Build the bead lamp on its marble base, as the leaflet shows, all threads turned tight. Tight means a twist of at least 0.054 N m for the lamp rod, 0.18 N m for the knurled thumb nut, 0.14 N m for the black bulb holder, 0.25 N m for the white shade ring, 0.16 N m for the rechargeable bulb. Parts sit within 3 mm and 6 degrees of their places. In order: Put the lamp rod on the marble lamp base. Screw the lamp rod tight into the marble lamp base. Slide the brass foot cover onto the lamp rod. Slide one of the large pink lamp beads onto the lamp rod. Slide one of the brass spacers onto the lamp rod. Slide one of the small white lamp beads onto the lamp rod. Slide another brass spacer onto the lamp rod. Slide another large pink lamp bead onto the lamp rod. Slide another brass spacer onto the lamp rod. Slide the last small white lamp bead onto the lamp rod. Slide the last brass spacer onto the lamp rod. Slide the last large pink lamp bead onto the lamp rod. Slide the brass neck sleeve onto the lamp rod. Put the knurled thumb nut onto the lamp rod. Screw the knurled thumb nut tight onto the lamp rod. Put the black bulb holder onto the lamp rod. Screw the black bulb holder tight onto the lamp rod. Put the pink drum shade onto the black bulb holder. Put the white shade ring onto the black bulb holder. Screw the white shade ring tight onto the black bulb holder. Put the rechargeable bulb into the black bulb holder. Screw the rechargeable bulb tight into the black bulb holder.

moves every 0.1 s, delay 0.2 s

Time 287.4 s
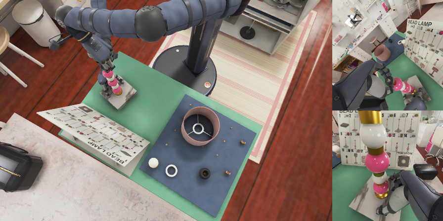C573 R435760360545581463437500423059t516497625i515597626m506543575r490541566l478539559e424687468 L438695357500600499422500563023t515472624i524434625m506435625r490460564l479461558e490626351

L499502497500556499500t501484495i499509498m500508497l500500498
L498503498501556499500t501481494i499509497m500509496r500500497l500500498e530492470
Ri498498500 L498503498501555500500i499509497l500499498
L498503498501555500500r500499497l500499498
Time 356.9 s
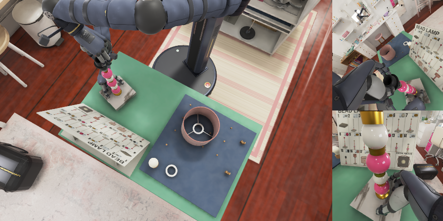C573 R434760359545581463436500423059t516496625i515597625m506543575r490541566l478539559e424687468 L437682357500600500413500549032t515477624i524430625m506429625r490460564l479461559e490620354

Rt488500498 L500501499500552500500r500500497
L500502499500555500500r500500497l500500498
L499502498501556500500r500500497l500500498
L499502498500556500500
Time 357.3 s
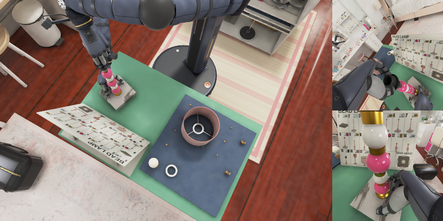C573 R435760360545581463436500423059t516497624i515598626m506543575r490541566l478539559e424687468 L437682357500600500456500590031t516476624i524430625m506430625r490460561l479460555e495613351

L499502499500556500500r500499497l500499498
L499502499500555500500e539496468
Rt488499499 L499502498501555500500
Ri498497500 L499502498501555500500r499499499l500499499e543506469
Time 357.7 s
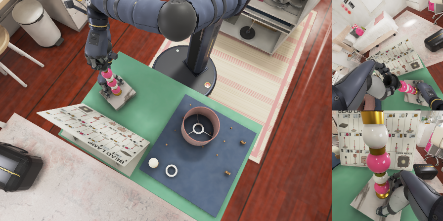C573 R435760359545581463436500423059t516496624i515597626m506543575r490541566l478539559e424688468 L437682357500600500537500593031t516476624i524431625m506430625r490459558l479460553e507608339

Rt487500499 L499502498500553500500
L499502498500549500500
L498502498501545500500t500481495r500499499l500499499e527513482
L498502498501540501500
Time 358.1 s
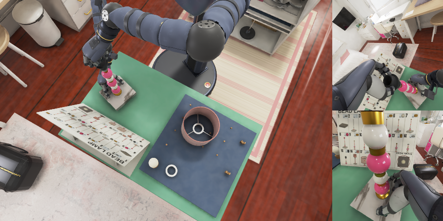C573 R434760359545581463436500423059t515496624i515597626m506543575r490541566l478539559e424688468 L437682357501600499595500531031t516476624i524431625m506430625r490458557l478459552e527612324

Ri499498500 L498502498501537501500
Rt488501499 L498502498501536500500
L498502498501537499500e500534491
L498502498501538500500
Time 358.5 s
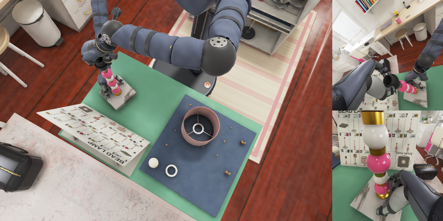C573 R435759359545581463436500423059t515496624i515597625m506543575r490541566l478539559e424687468 L437682357500600499598500481031t516476624i524431625m506430625r490457556l478458551e532617320

L498502498501541500500
L498502498500545500500
L498502499500548499500
L498502499500552499500e459513519
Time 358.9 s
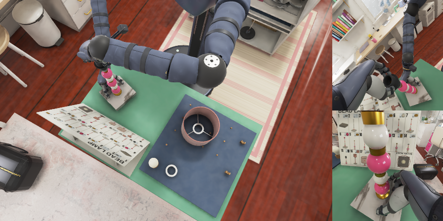C573 R435760359545581463436500423059t515496624i515598625m506543575r490541566l478539559e424687468 L437682357500600499571500430031t516476624i524431625m506430625r490457556l478458551e530631318

L498502499500555499500
L498502499500556499500t499481495r500499500e450501533
L498502499500556499500
Ri500497501 L498502499500556499500
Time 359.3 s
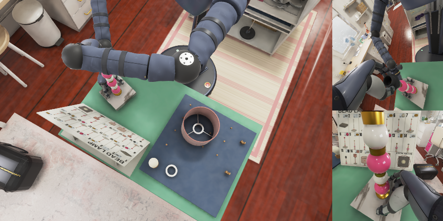C573 R435760359545581463436500423059t516496625i515598625m506543575r490541566l478539559e424687468 L437682357499600500492500400031t516476624i524430625m506430625r490457556l478458551e509639328

L499502500499553499500e460487542
L499502501499545498500e470471540
L498502500499537499500e477464537
Ri499497500 L498502499499533499500e484469534
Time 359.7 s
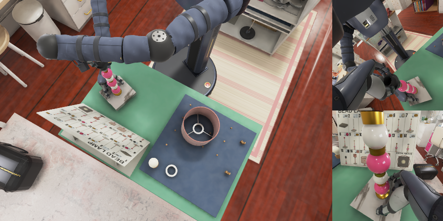C573 R434760359545581463436500423059t516496625i515597626m506543575r490541566l478539559e424687468 L437682357499600501431500428031t516476624i524431625m506430625r490457556l478458551e496637341

Rt487500499 L499501499499525499500e489479525
L499501499499513499500
hold
hold
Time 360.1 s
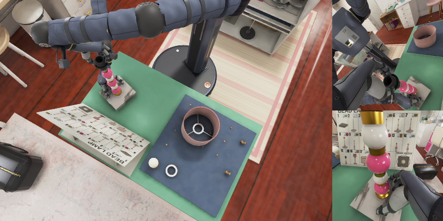C573 R434760359545581463436500423059t516496625i515597625m506543575r490541566l478539559e424687468 L437682357500600500408500462031t516476624i524431625m506430625r490457556l478458551e489625354

hold
Rt488500498 Lt499490498i499505499m500505499
L499502499500499500500t501500500i500500501m500501500
Ri498498501 Lt500502500i500498500m500499500
L499502499500495500500t500502500i500497500m500497500
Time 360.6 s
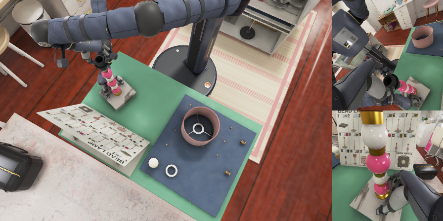C573 R434760359545581463436500423059t516496625i515597625m506543575r490541566l478539559e424687468 L437682357500600500407500463032t515477624i524430625m506430625r490457556l478458551e488624355

L498502499500476500500t500503500i500497500m500497500e508507485
Rt489500498i499498500 L498502499500456500500t500502500i500498500
L500503497500446500500r500501501l500501501e530507457
L500502498501444500500i500499500m500499500r500500503l500500503e541510451
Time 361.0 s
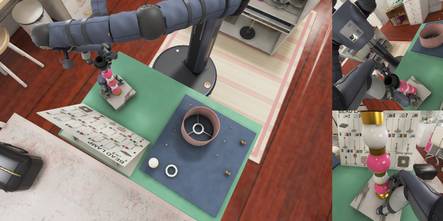C573 R435760359545581463436500423059t516497624i515597626m506543575r490541566l478539559e424687468 L437682357500600499419499442038t515480624i524427626m506427625r490457556l478458551e489626352

Ri499498500 L500501498501443500500r500501505l500501504
L499501499501443500500i499499500r500503505l501502506e551503457
L499501499500443501500r500502505
Ri499498500 L499501499500444501500r500501504l500501502e549485473
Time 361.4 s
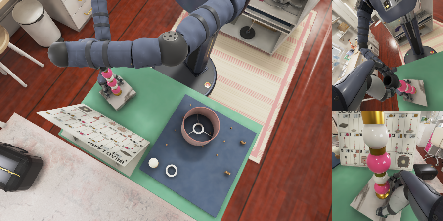C573 R434760359545581462436500423060t516496624i515597626m506543575r490541566l478539559e424688468 L437682356501600499487499401040t515481624i524426626m506426625r490458560l478459554e504629334

L499501499501445501500l500500502
Rt488501500 L499501500501448501500r500500502e535468492
Rt488501500 L499502500501453501500r500500502
Rt488502500 L499502499500459501500e513453512
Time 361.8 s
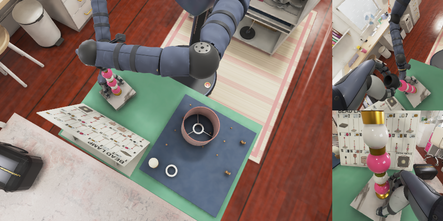C573 R435760359545581463436500423060t516496624i515597625m506543575r490541566l478539559e424688468 L437682357501600499563499423040t515481624i523425625m506426626r490460564l478460558e524624322

L499502500500462501500l501501501
L498501500500467500500
L499502500500473500500e488448542
Rt488501498 L499502499500476500500e485454546
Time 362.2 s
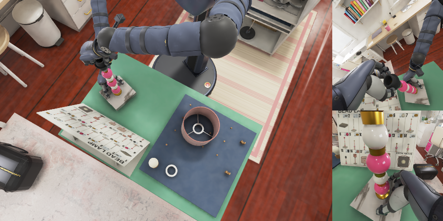C573 R434760359545581463436500423059t516496625i515597625m506543575r490541566l478539559e424687468 L437682357500600500596500472040t515481624i523425625m506426625r490460566l479461560e530605326

L499501499500476500500e488468536
L499502499500475500500e491482524
L499503498501472500500e492491516
L499502499501468500500e493499507
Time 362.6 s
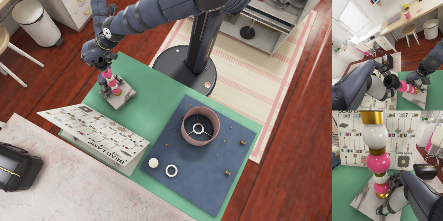C573 R435760360545581463436500423059t516497624i515598625m506543575r490541566l478539559e424687468 L437682357500600500600500507040t515481624i523425625m506426625r490460566l479461560e524587343

Rt488501499 L498502500500466500500e491506500
L498503499500459500500e485515496
L498502499500450500500e477523494
L498502499500445500500e470532494
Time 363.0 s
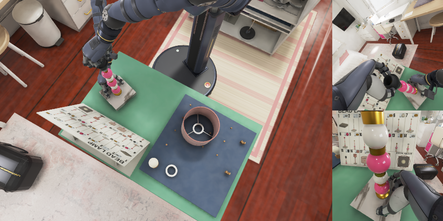C573 R435760359545581463436500423059t516496624i515598625m506543575r490541566l478539559e424687468 L437682357500600500585500553040t515481624i523425625m506426626r490460566l479461560e520587346

L498503500500444499500e466539496
L499503499501444499500e465540502
L499503499501444499500
L500504500500444499500
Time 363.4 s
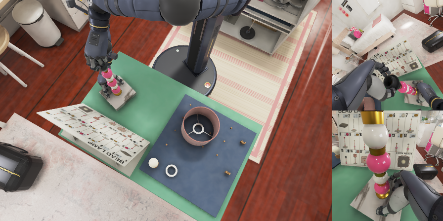C573 R435760359545581463436500423059t516496624i515598625m506543575r490541566l478539559e424687468 L437681357499600500521500598041t515481624i523425625m506426626r490460566l479461560e508600344

Ri498497501 L499503501500444499500
L498503500501444500500
L498502499501445500500e481532509
L499502499500461499500
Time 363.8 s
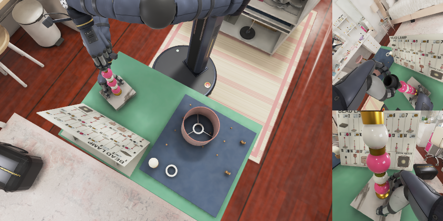C573 R435760359545581463436500423059t516496624i515597626m506543575r490541566l478539559e424687468 L437682357499600500434500575041t515481624i523425625m506426626r490460566l479461560e493614352

L500503498500483499500
Ri499498500
hold
Lt500498500i500502500m500502500
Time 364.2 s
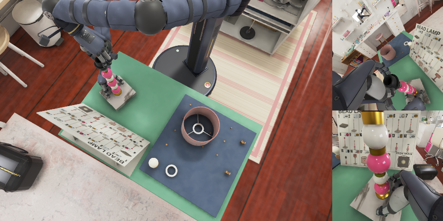C573 R434760359545581462436500423059t516496624i515597626m506543575r490541566l478539559e424688468 L437682357500600499412500547041t515481624i523425625m506426626r490460566l479461560e490621354

Ri499498500 Lt500495500i500505500m500505500
Rt489501500 Li500505500m500505500
Lt500495500i500505500m500505500
Ri499498500 L499502499500501500500t500498500i500501500m500501500
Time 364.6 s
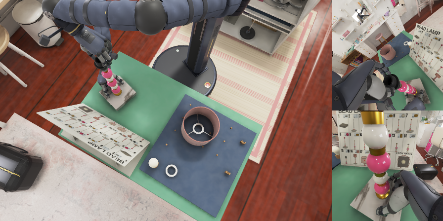C573 R434760359545581463436500423059t516496624i515597625m506543575r490541566l478539559e424687468 L437682357500600500412500548035t515479624i523429626m506429626r490460566l479461560e490621354

Lt500490498i500504499m500504498r500500498l500499498
L499503499501502500500t501483496i499508498m500508497r500500497l500500497
L498503499501517500500t501479494i499510497m500510496l501500497e505488499
Rt489500498 L499502499500539500500r500500497l501500497e512474496
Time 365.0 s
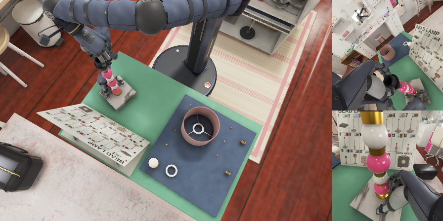C573 R434760359545581463436500423059t516497625i515597625m506543575r490541566l478539559e424687468 L437682357500600500413500549033t515478624i524430626m506430625r490460565l479461559e490621353

L499502499499552500500t501480495i499511498m500511497r500500497
Ri498498500 L499502498500556500500l500500498
Rt489500498 L499502498500556500500r500500497l500500498
L499502498500556500500
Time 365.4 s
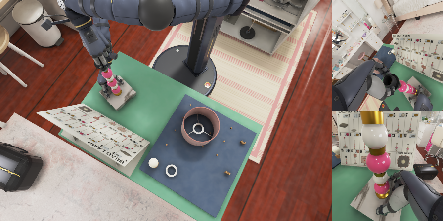C573 R434760360545581463436500423059t516497625i515598625m506543575r490541566l478539559e424687468 L437682357500600500454500589031t515477624i524430625m506430625r490460561l479461555e494613351

L499502499500555500500m500509497r500499497l500499498
L499502499500555500500e538495469
L499502498500556499500
Ri499497501 L499502498501556499500r499499498l500499498e542506469
